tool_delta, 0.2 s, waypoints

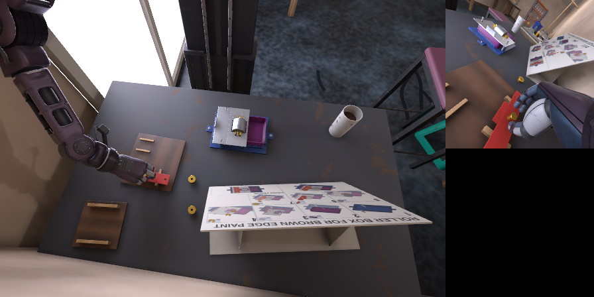R -247 646 215, 0 100 0, 98 0 -19, 24, tips 12 21 104, 20 58 105, 5 58 105, -8 34 56, -18 33 50. Base. Camera 694, -1 91 42, 100 1 0

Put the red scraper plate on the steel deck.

R500500510500500500501t500500500i500500500m500500500r500500499l500500500
